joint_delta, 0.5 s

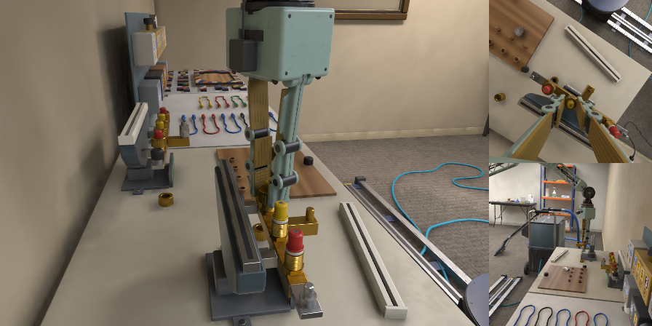R joints -12 60 65 0 55 167, 1006 208 148, 0 0 -100, -43 91 0, 30. Torso joints 191. Base. Camera 1117 659 379, -15 -91 -39, -99 16 1

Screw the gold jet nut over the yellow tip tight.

R500499502501498509515 B500500500
